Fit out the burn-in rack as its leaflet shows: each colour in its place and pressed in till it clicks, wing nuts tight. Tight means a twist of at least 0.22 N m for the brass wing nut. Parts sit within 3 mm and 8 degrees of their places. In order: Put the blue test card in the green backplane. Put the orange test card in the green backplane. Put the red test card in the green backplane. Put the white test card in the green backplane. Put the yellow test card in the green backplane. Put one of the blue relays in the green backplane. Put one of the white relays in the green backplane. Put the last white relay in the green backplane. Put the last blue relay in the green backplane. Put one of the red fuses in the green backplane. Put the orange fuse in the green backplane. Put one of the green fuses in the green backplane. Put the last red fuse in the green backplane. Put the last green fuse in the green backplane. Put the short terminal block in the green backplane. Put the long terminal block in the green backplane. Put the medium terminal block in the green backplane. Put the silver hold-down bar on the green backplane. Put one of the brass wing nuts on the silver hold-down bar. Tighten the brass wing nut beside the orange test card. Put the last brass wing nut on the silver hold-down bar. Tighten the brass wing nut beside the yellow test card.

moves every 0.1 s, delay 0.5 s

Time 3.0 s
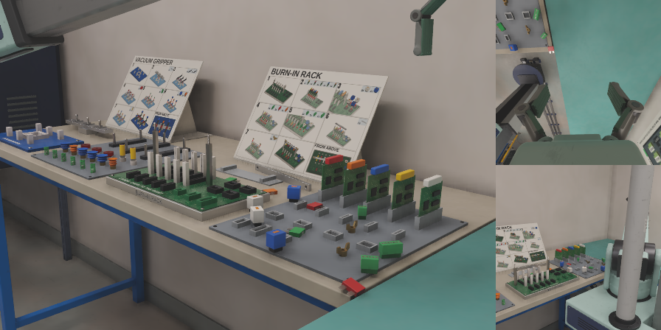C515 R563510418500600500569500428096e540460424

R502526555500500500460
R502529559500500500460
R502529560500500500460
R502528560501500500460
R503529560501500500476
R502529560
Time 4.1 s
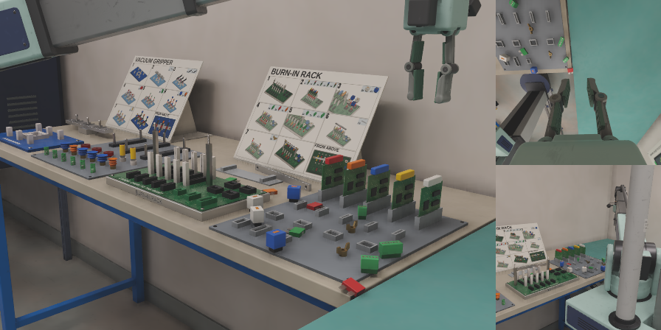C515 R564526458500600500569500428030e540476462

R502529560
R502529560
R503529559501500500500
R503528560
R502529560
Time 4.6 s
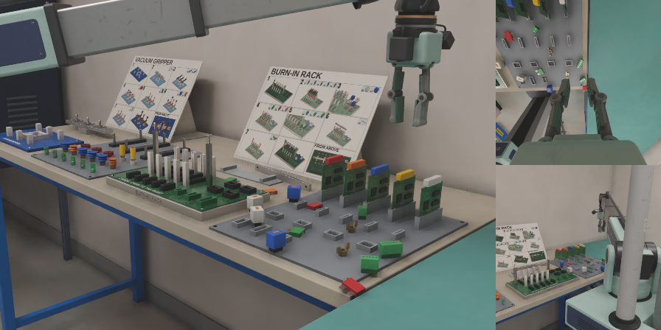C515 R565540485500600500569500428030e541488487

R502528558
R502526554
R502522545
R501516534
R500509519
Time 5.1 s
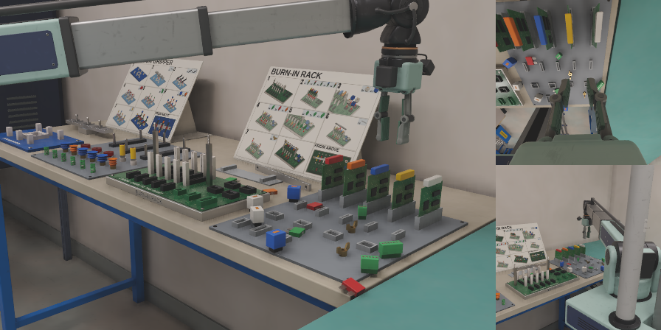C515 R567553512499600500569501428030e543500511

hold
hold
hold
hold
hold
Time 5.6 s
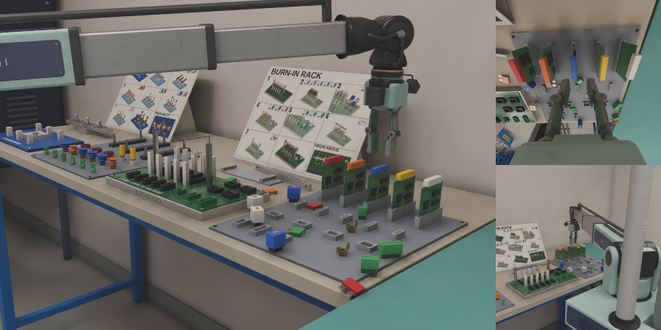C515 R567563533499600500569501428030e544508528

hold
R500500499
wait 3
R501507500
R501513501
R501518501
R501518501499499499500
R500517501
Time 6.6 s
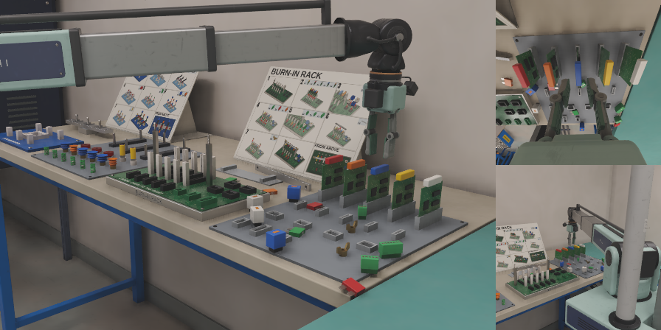C515 R567564534499600501569501428030e544508527

R500515501
R500510500
hold
hold
R500500500500500500470
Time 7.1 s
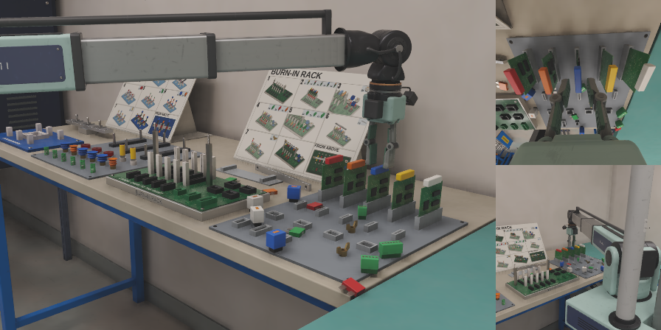C515 R568571534500600500570500428030e544514528

hold
hold
hold
hold
hold
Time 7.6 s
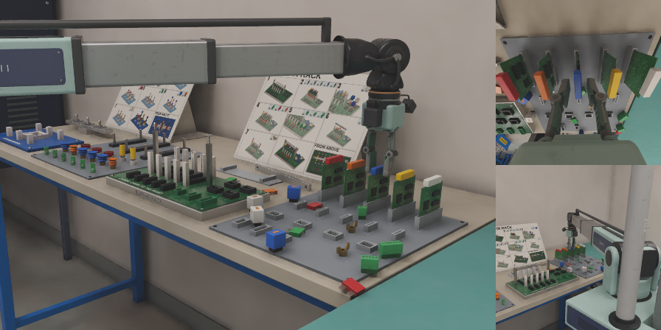C515 R568573534500600500570500428030e544517528

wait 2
R500489500
R500477500
R500463500
R498455501
R493447503
R485443507
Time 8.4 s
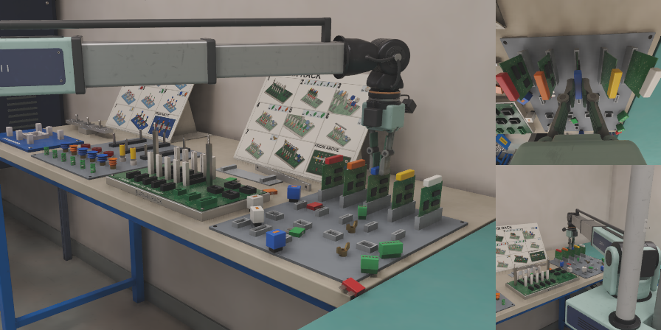C515 R568573534500600500570500428011e544516528

R472447512
R460457517
R450471522
R444482524
R442490526
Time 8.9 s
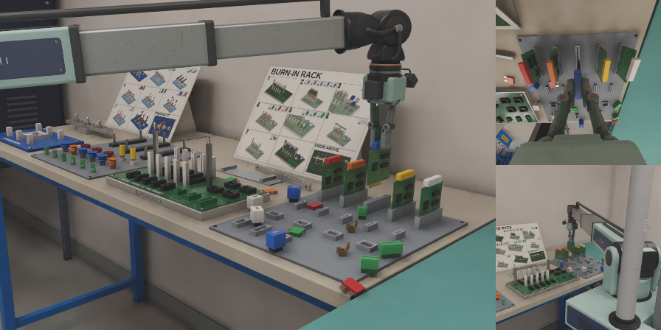C515 R566554535500600500570500428011e541497529

R441492526
R440493526
R440494525
R441494525
R441493526
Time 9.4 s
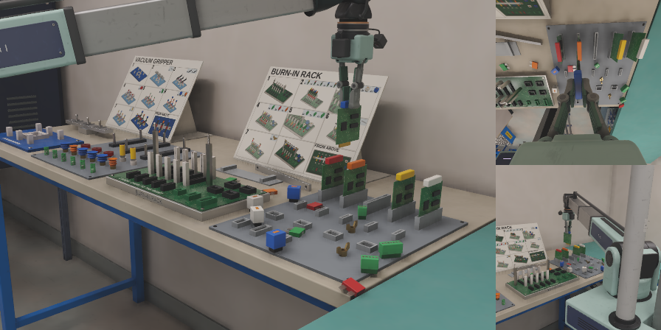C515 R546539544500600500570500428011e520486537

R441493526
R440493526
R440494526
R440493526
R441494526500501500500
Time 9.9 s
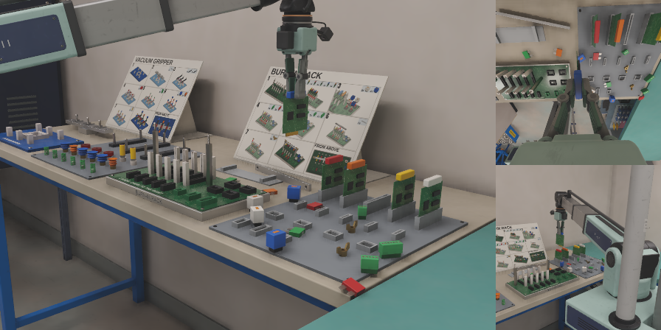C515 R519535555500600500570500428011e494484546

R441495525
R443501524
R447508523
R455521519
R465533515
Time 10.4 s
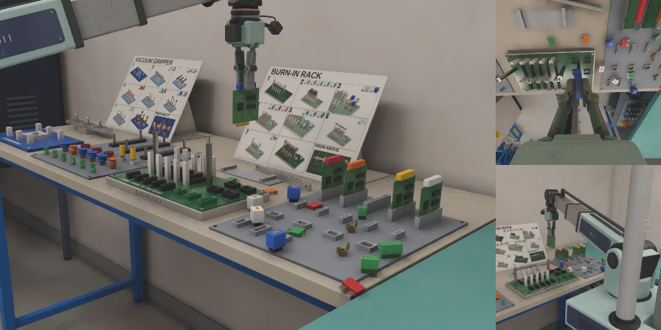C515 R492532567500600500570499428011e469482556

R478541510
R487544506
R495539503
R498532501
R499519500
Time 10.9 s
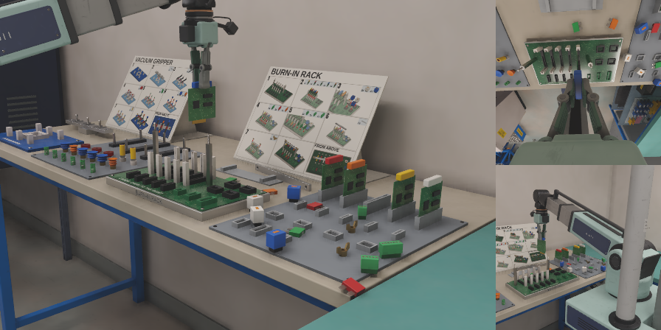C515 R468536578501600499569499428011e448487563

hold
hold
hold
hold
R501501500
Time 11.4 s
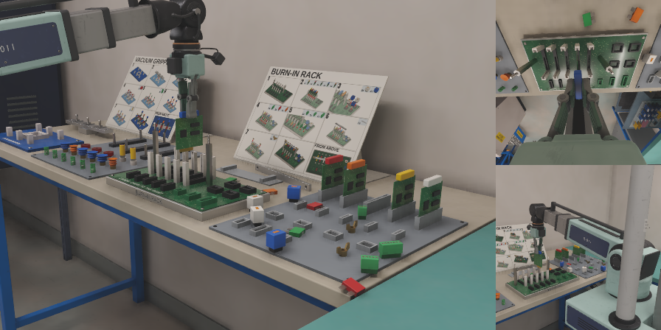C515 R463554580500600499569499428011e445501564

R501502500
R501502500499499499500
R500503500
R500504500
R500507500
R500512500
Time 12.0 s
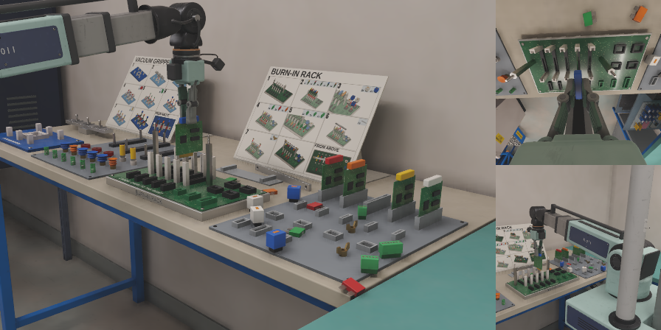C515 R463555580500600500569500428011e445502564

R500518500
R500522500
R501524500
R500522500
R500518500
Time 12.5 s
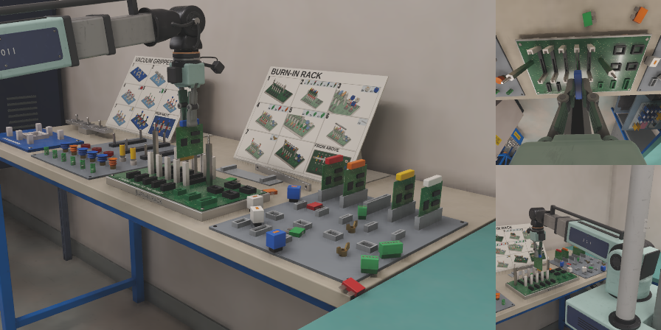C515 R463558580501600499570498428011e444504564

R500514500
R501513500
R501512500
hold
hold
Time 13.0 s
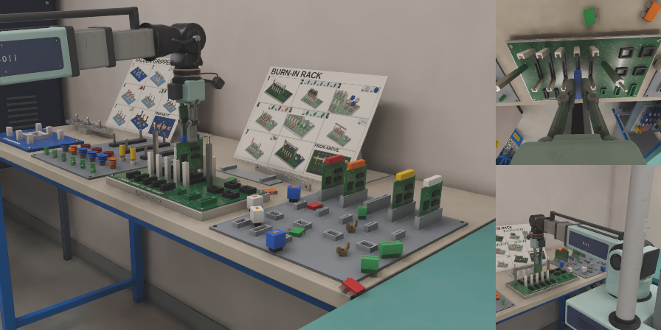C515 R463567580501600499570498428011e444512564

R501503500
R501499500
R500498500
hold
hold
R501498500499500500510
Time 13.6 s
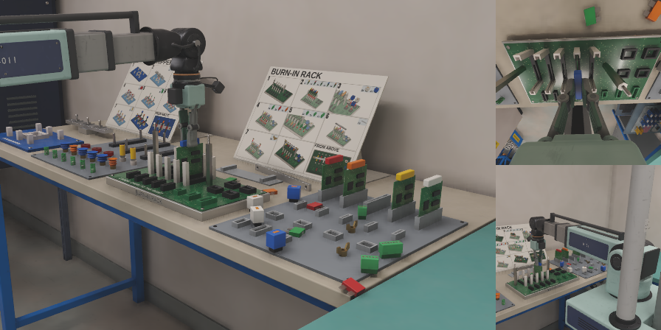C515 R463569580501600499570499428011e444513564

R501498500499500500507
hold
R500499500500500500500
R499499500
R499490500
R501479499
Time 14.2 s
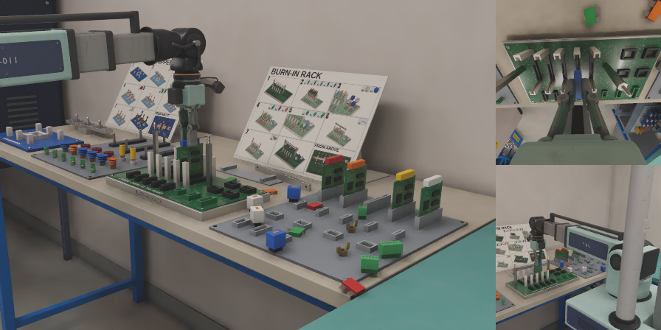C515 R464569580501600498570498428013e444513564

R507466498
R517460495
R533470491
R548486487
R558500484500500501500
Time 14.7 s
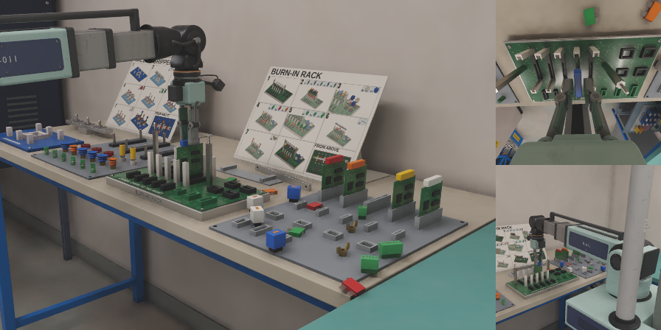C515 R464565580501600498570498428018e444510564

R560506483501500501512
R560509482
R560510483
R560510483500500500500
R560509483
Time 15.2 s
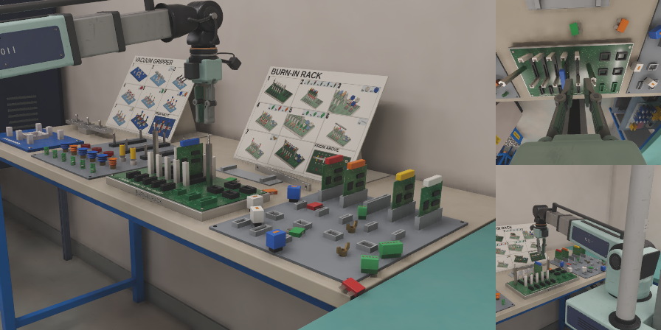C515 R479554575500600499570499428018e459501561

R560509483
R560509483501500500500
R560509483
R559509483
R557509483500501500500
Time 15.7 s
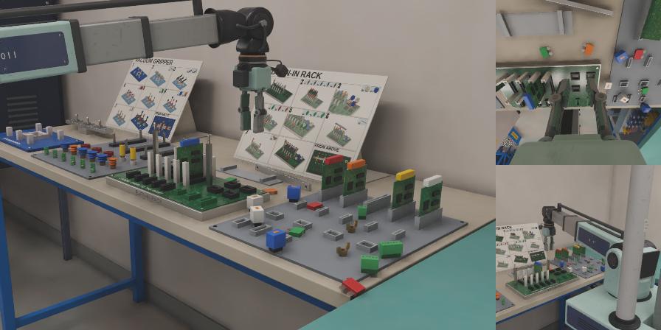C515 R506558568499600500570500428030e485504556

R553508485
R544507488500500501500
R532505491
R518503495
hold
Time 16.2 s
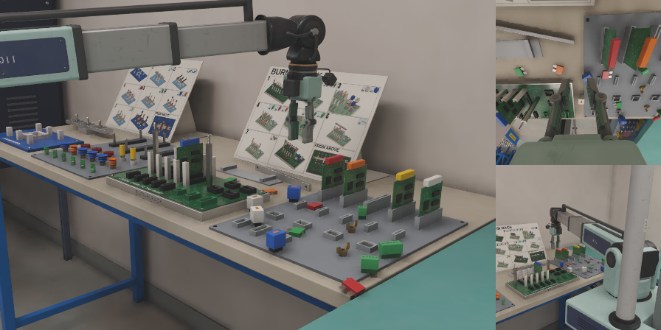C515 R534563560499600501569502428030e512507549

hold
hold
R500509500500500498500
R501518500500500497500
R500524500
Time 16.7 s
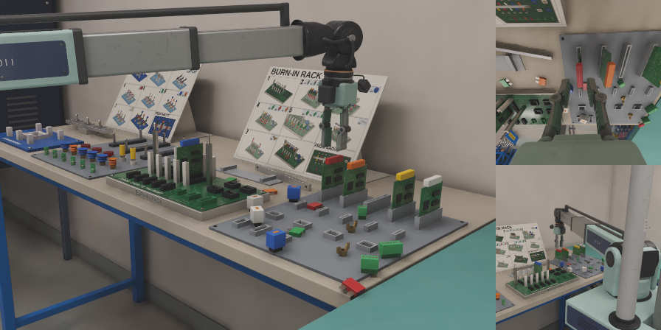C515 R547565556497600501569502428030e525509547

R500521500
R500514500
hold
hold
R500500500499500500470
hold
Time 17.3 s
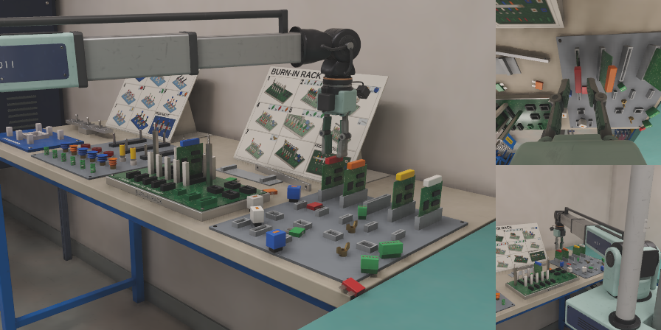C515 R547571556500600501570500428030e524515547

hold
hold
hold
hold
hold
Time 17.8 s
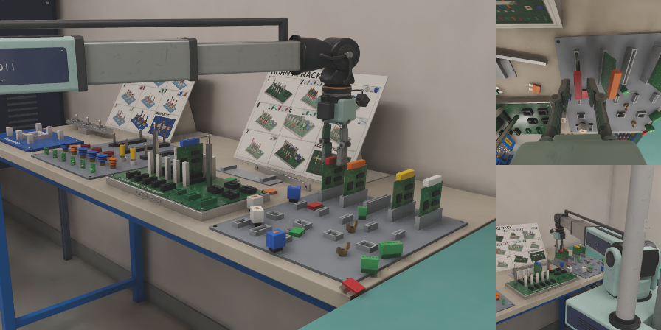C515 R547573556500600500570500428030e524517547

hold
hold
hold
R500490500
R500478500
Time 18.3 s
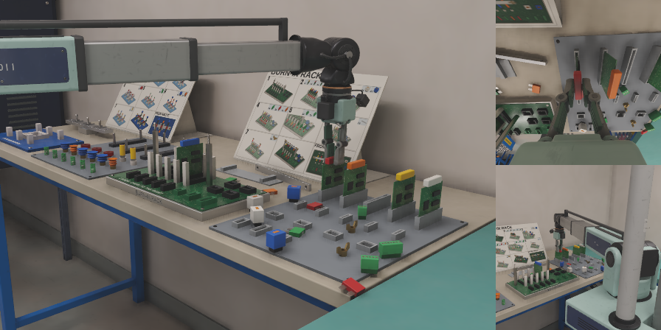C515 R547573556500600500570500428011e524517547

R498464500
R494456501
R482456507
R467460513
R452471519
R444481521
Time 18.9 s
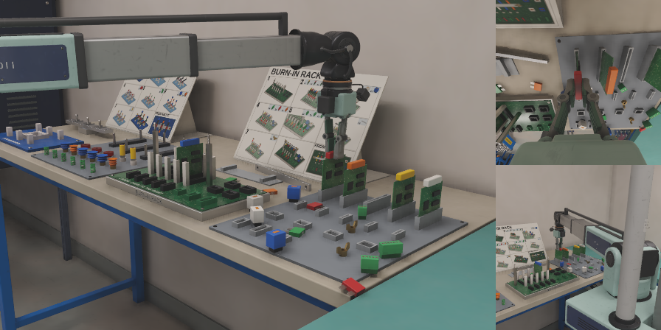C515 R547567556500600500570500428011e524511547

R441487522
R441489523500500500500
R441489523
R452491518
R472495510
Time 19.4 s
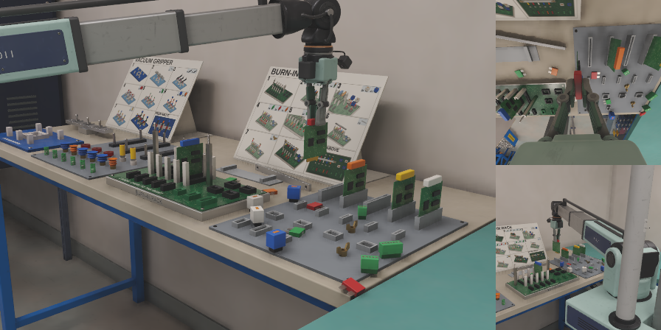C515 R532550562501600500569499428011e509497552

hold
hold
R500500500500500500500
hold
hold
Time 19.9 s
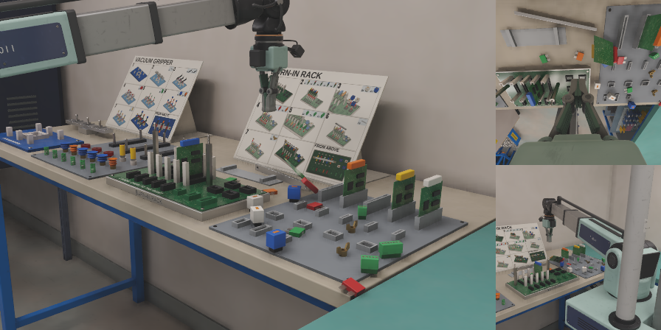C515 R508546571501600500569499428000e487493559

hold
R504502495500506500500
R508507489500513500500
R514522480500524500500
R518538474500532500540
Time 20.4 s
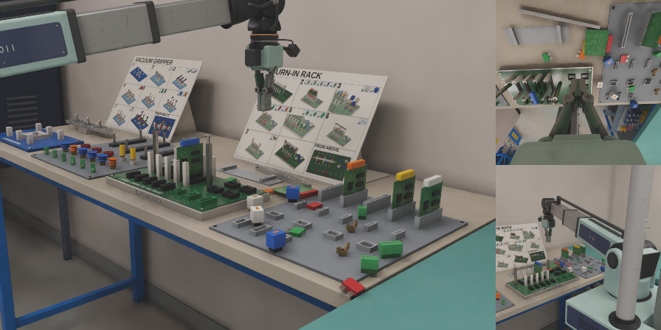C515 R508546571501600500569499428000e486493559

R522549470500538500500
R523553468500540500500
R523552469501540500500
R522550470500537499500
R518541475500531499500
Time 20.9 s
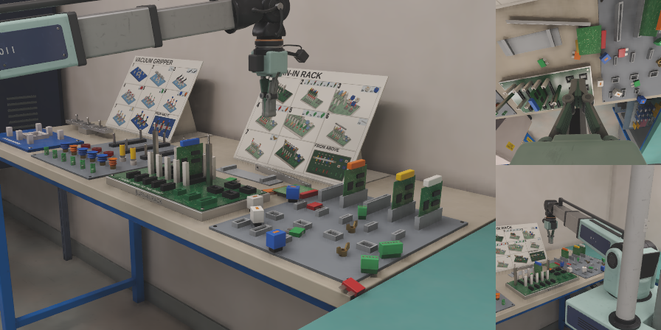C515 R512553565501600499549499413000e490499554

R513530481500523500500
R507517489500513500500
R503507496500506500500
hold
hold
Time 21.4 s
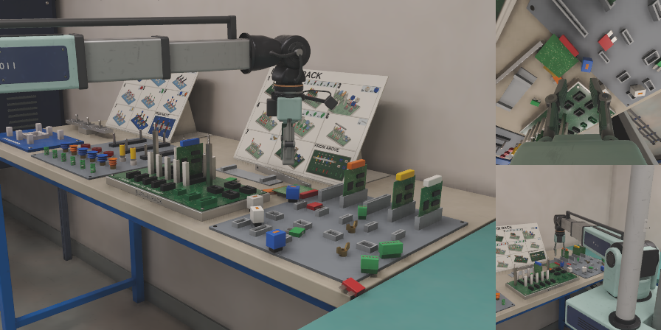C515 R522576551500600499492499400040e499519542

hold
hold
hold
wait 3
R500509500
R500518500500499501500
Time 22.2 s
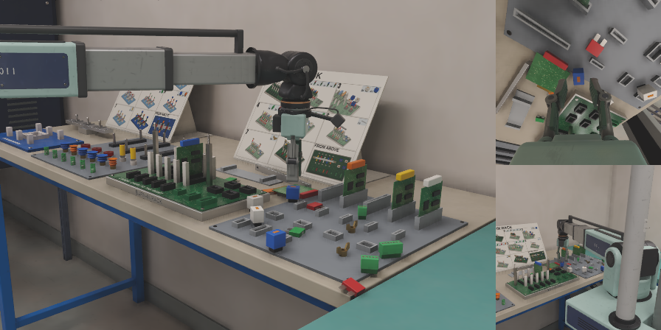C515 R524580549500600499480500402040e501523540

R500523500
R501521500500500501500
R500514500
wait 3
R500500500500500500460
hold
